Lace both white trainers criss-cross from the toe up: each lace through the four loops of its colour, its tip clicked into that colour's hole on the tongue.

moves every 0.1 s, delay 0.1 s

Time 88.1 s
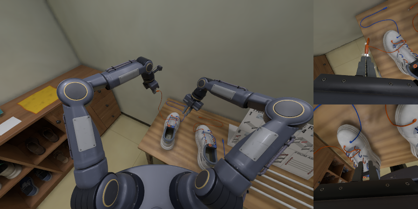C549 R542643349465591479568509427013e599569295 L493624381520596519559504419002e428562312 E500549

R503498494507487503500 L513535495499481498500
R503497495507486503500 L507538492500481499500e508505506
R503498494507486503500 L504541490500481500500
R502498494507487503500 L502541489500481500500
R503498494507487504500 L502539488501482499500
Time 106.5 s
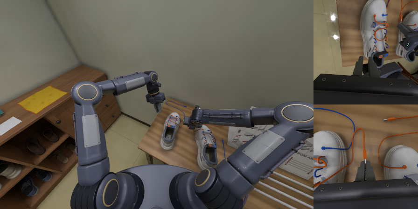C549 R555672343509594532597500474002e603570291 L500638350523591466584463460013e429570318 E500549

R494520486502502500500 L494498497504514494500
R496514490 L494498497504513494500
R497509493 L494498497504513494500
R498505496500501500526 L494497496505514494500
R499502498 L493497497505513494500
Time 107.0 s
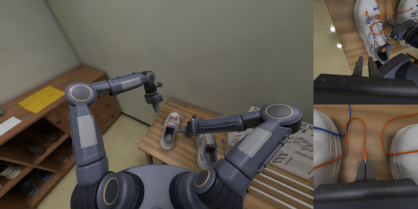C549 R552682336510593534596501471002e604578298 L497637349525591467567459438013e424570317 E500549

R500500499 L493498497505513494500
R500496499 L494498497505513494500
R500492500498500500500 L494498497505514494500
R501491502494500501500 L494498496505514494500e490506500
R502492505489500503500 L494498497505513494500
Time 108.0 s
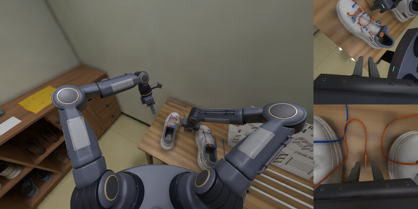C549 R553679339503600508595499470028e603576297 L491635347529591470520464409013e414572314 E500549

R502496507483500505500e503522513 L495498497504512495500
R501497506486500504500 L496498497503509496500
R501497503489500503500 L497499498502506497500
R501498501
L499499499501501500500
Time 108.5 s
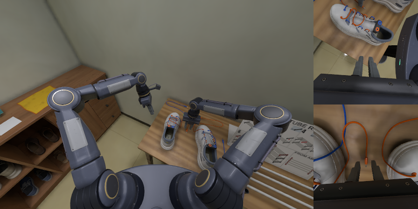C549 R554678343494598481596500471028e604585302 L489635346530591471501469405013e411573313 E500549

R500499499500500500500
hold
hold
R500502500501503500489
R500506499501506500500
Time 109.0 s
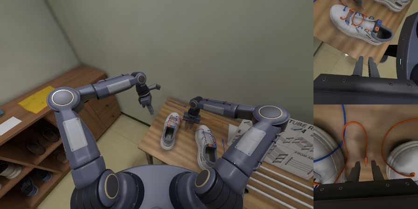C549 R554677343494598479596500471028e604586302 L489635346530591471500470405013e411573313 E500549

R500509499500508500500
R500511499500508500500
R500511499
R500510499
R500506499
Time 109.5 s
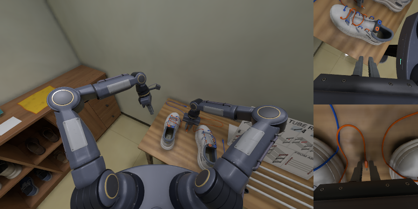C549 R554682343492598481592500460017e605587302 L489635346530591471500470405013e411573313 E500549

R500503499
hold
hold
R500500499500500500483
hold
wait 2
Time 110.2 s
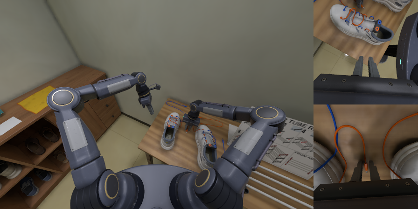C549 R554684343491598481592500460017e605588303 L489635346530591471500470405013e411573313 E500549

hold
hold
R499499499500501500500
R498493499500503500500
R498486498499506501500
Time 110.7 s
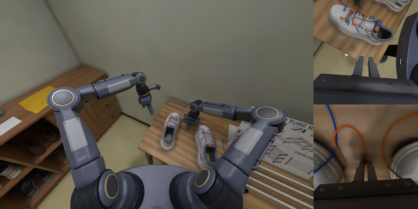C549 R554684343492598481591500459008e605588303 L489635346530591471500470405013e411573313 E500549

R497477496498510501500e502490492
R497471494497514501500e502486489
R495470492498516500500e500480487
R493473490500517499500e498478487
R490476489501518498500e497477487
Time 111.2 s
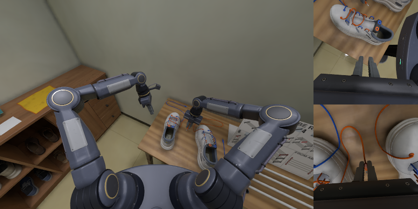C549 R553671340486597480580499440008e605581298 L489634346530591471500470405013e411573313 E500549

R490479489501518497500e495477487
R490479489502519497500e494477486
R491479489502518498500
R491479489502518498500
R491479490502518498500
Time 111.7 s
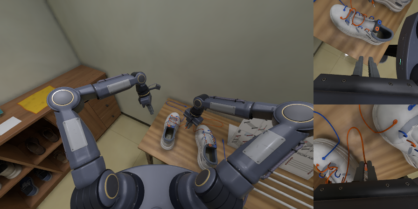C549 R548660335486598488556498417008e603569290 L489635346530591471500470405013e411573313 E500549

R490480491501518498500
R488481493500518498500
R486485497497516496500
R485488503494514494500
R483492508491512492500 L499500499
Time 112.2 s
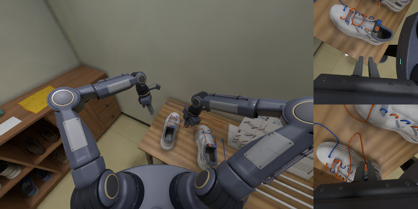C549 R542652333488599491528495404008e597558285 L489634346530591471500470405013e411573313 E500549

R481493511490511490500e480511537
R480494512490510489500 L500504498
R480495511491510489500 L502510498
R480498509492509490500 L504519497e499513507
R480501507494507493500 L505526497500500499500e500516509
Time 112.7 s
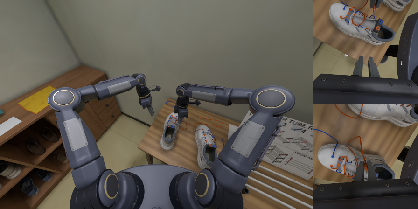C549 R532649338503597475506475403008e585562302 L489638346530591471500470405013e411574313 E500549

R481507504497504496500 L505530497
R484510501499502498500 L505528497
R489509499 L505521497500500500500
R494506499 L503514497
L502507498
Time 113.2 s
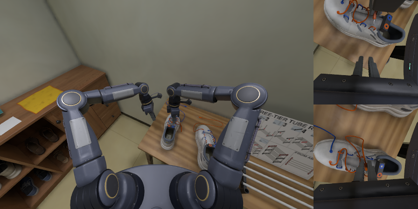C549 R524652340507595470499470405008e576567311 L492651345531591471500470405013e411580317 E500549

hold
hold
hold
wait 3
R499500499499500501500 L505501498500499498500
R497501498499500502500 L510503496500499496500
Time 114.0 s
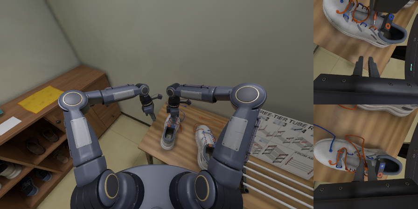C549 R524653340507595470500470404008e576567311 L492652344531591471500470405013e411581318 E500549

R496502498500501504500 L517504493500498493500
R495502498500502506500 L520504492500497492500
R494503498500503509500 L522505491500497491500
R493504498500503511500 L523506492500497491500
R493503498500503510500e514508498 L522505493500498491500e498515505
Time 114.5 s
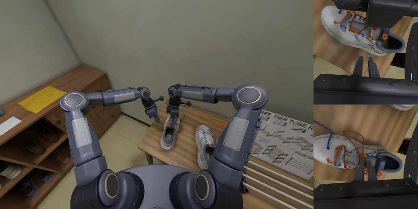C549 R522654340498595470500470405008e579568311 L501655342542586472500470405013e411584319 E500549

R494501498500503508500e511507499 L518504493500498493500e498514504
R494501498500502506500e508506500 L513503494500498494500
R495500498500502505500 L510502496501498496500
R497500499 L507501497501499497500
L505500497
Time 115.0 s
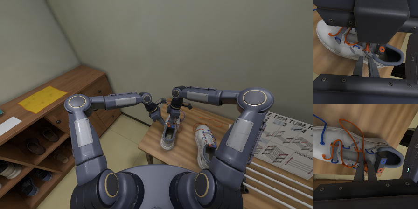C549 R519655339483594470500469405008e584571310 L509657339553581474500470405013e410590320 E500549

hold
hold
L500499500500500500487
hold
L500500499
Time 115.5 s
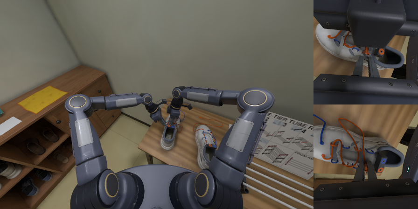C549 R518656339483594470500469405008e584571310 L510657339554580475500470405013e410590321 E500549

hold
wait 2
R500499499501500500510
R500499499501500500505
hold
hold
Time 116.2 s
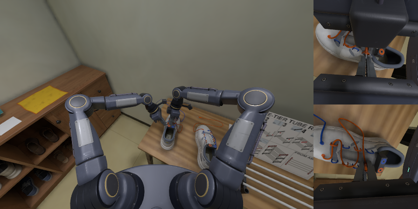C549 R518656339483594471500470405008e584571310 L511657339554580475500470405002e410590321 E500549

hold
hold
R504496500500500502500 L498499499500500501500
R511492501500501505500 L494498499500501502500
R517491500500502507500 L492498500500502505500
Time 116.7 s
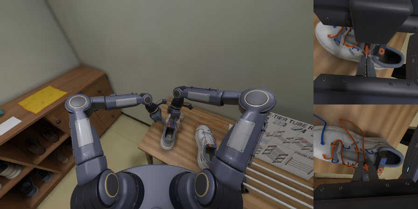C549 R520655339481594471500470405013e585571309 L510657339553581475500470405002e410590321 E500549

R519495498500503508500 L491498500500502507500
R517500498500503508500 L490496500500503510500
R512501497500502506500 L488495500500504512500
R506501498500501504500 L488492501500504514500
L487491501500505515500
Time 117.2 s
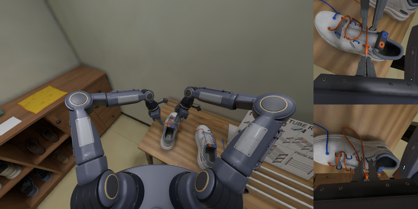C549 R527653339468590472500470405013e594571302 L504656339538588472500470405002e414585320 E500549

L483488502501505515500
L477485503501504514500
R500499499 L473480503503503511500
L475477502508503508500
L474472500513503507500e488473478
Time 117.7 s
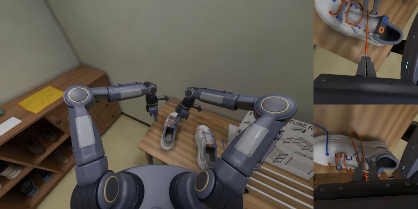C549 R528654339467590471500470405013e595571301 L494648341515595473500473404002e420575318 E500549

L473468498516503507500
L468465499516504506500
L464464500515505504500
L460464502513505502500
L457464502512505501500
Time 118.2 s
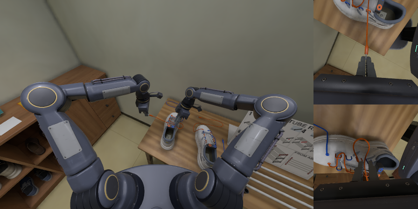C549 R528654339467590471500470405013e595571301 L478631341505600499494499400002e412559302 E500549

L457466502510505500500
L457466502510505500500e481484452
L463471502508505500500e487488459
L474480501506504500500
R502494501 L484488500
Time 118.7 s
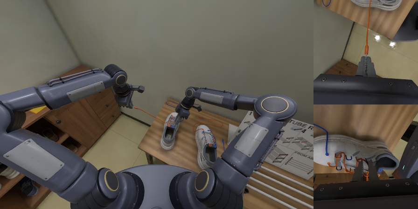C549 R528653339467590471500470405013e596571302 L458615343506599516486516402002e402549277 E500549

R506483504e501497496 L494494499
R510471508e502494493 L499498499501500500500
R514462511
R512467509
R506482504
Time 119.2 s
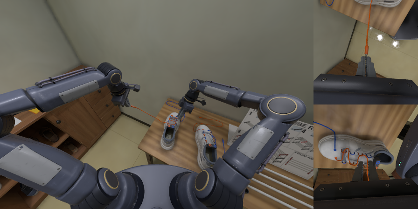C549 R533641343467590472500470405013e596568299 L455613343506598518484519403002e402547272 E500549

hold
hold
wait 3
R495494498501499502515 L502501499500499498500
R490487498502498506500 L506502498500498494500
R482477497504497510500 L511505496500497490500
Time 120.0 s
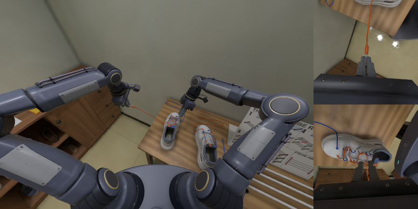C549 R533638344466590472501470405013e595567297 L455613343507598518485519403002e402547272 E500549

R475469496506496514500e506499492 L515507494500496486500
R470463494507495516500e507499492 L517509494499495483500
R468461494508495518500e507499492 L519509494499495482500
R468461495508495518500e505499493 L519509494498495482500
R468461495508496517500e504501495 L519509494498495482500
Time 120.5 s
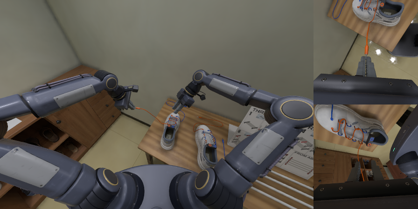C549 R520623342447582478514482403028e598565293 L463617341529594519497520402002e399548269 E500549

R468467494508496515500e503503499 L519509494498495482500
R468479493507497513500e502504503 L519508493498495482500
R469496493504498509500e499506508 L519508493497496482500
R471509493502499505500e496507512 L519508494497496482500
R477515494e495506512 L519508494496496482500
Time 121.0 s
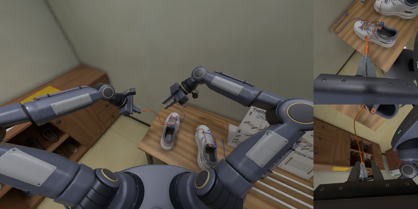C549 R504610340430569483522499402028e599566293 L473622338556581519512515402002e391554270 E500549

R485512496e496504509 L518507494496496482500
R493507497 L517506493496497482500
L516506494497497484500
L512504495497498488500
L508502496498498492500
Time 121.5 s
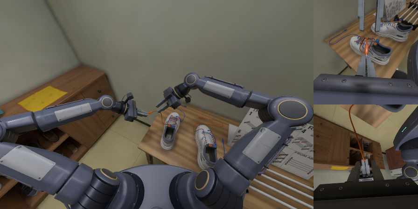C549 R496615338429568483523499403028e597568297 L482626336577561518521503402002e381568275 E500549

L504501498
L502500499500500499500
hold
L500499499
R499500499
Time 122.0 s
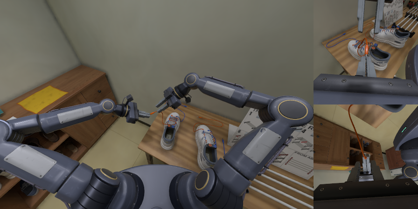C549 R497615338429568483522499403028e597568297 L485627335581556518522499403002e379572277 E500549

R497503498
R493506498
R489510497
R487512496
R488512496
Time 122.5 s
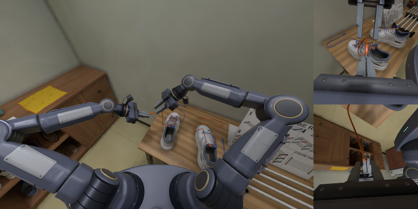C549 R493618337429568483523499403028e596569299 L484627335581556518522499403002e379572277 E500549

R490509496
R492506497
R495505497
R497503498
hold
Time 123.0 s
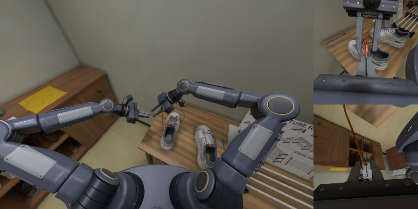C549 R489622336429568483522499403028e594570302 L484627335581556518522499403002e379572277 E500549

R500499499
R500499499500500500472
hold
hold
hold
hold
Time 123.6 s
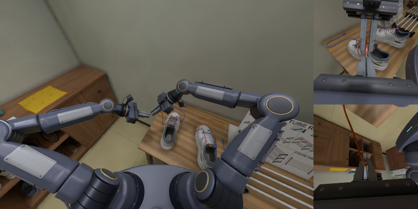C549 R488623336429568483522499403008e594570302 L484627335581556518522499403002e379572277 E500549

hold
hold
hold
L500500499500500500526
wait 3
R501499499
hold
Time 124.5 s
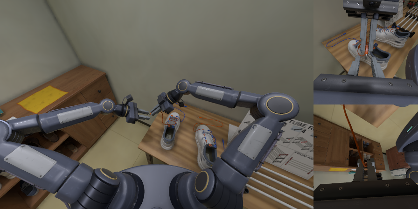C549 R488623336429568483522499403008e594570302 L484627335581556518522499403028e379572277 E500549

L497497498
L491493496
R501500498501499499500 L485487496501501501500
R502500498502498497500 L480483498501502503500
R503501497504495494500 L482483503501505507500
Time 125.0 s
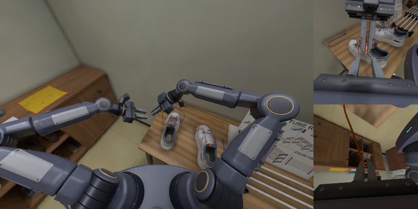C549 R489623336430569483523500403008e594570302 L480623334581557518522500402028e377572273 E500549

R505503496506492491500 L490486508501508511500
R507504496507489488500e488493504 L497489512502510513500
R509504495507487487500 L500490515502511514500
R509503494506486487500 L501491515501512514500
R508503494506486487500 L502491515501512514500
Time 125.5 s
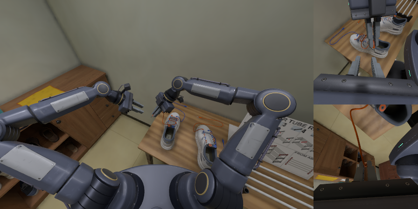C549 R492625334447582480540504409008e588566303 L476617340569572508505505400028e383565275 E500549

R509504495506486487500 L502491515500513514500
R509504495506486488500 L502491515500513513500
R510504496507486488500 L502490515499513513500
R510505496509486490500 L501491514499513512500
R511506497511487491500 L501492511499511509500
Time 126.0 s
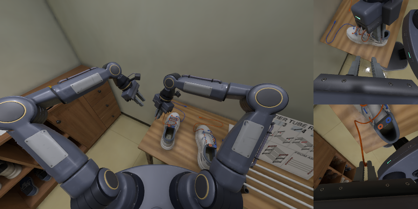C549 R496627332472594480563503422008e581562304 L477612348551586493481503402028e395564291 E500549

R512507498512487492500e497494495 L501494508499508506500
R511507498513487491500e497494495 L501496504500504504500
R512507498513487491500 L500498501500502502500
R512507498512486491500
R512507498511486490500 L500500499
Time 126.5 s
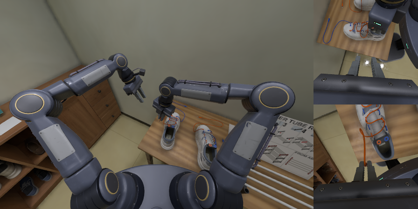C549 R502631332490599497580507440008e578558302 L477610352542590487470499404028e402564300 E500549

R512507499510487490500
R512507499510487490500
R513509499510487492500
R515511499510487494500
R517513499510488495500e508497493
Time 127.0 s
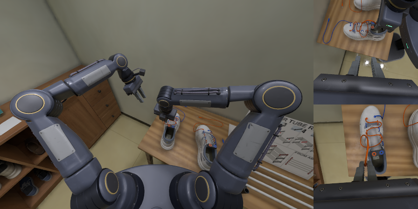C549 R509635332504599515593501462008e576554299 L477610352542590487471500404028e402565300 E500549

R516514499510489496500e509498493
R513512499508490497500
R510509499506493498500
R506504499503496499500
hold
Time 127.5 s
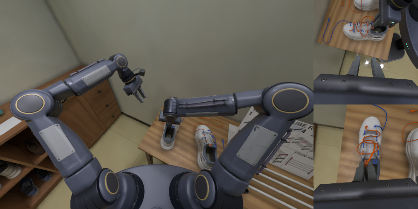C549 R515641332506595530598500478008e580552295 L477610352542590487471500404028e402565300 E500549

hold
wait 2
R500499499501500500500
R500501499
R500504498
R500506498
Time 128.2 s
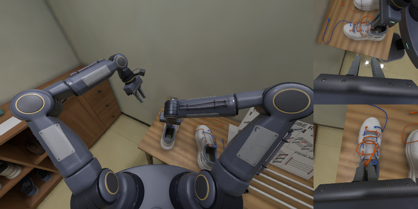C549 R516642332506595530598500479008e580552294 L477610352542590487471500404028e402565300 E500549

R500506498500500499500
R501505499
R501503500
hold
R501501500
